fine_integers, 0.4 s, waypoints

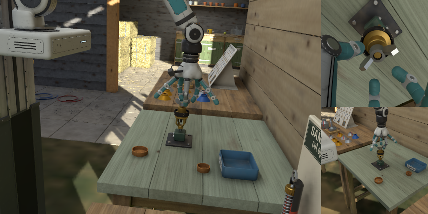R 576 158 167, 0 0 -100, 0 100 0, 55, tips 0 -36 147, 113 -37 129, 21 28 147, -21 28 147, -113 -37 129. Base. Camera 669 -966 483, -16 94 -30, 98 19 6
57626,15768,16730,5,-31397,14,5496,0,-3561,14674,11255,-3672,12885,2105,2846,14667,-2108,2847,14667,-11254,-3672,12886,0,0,0

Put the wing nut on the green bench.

56312,14529,16399,8,-31406,4,4306,0,-2863,14675,11240,-3624,12922,1729,2347,14671,-1731,2348,14671,-11240,-3624,12922,6,16,3
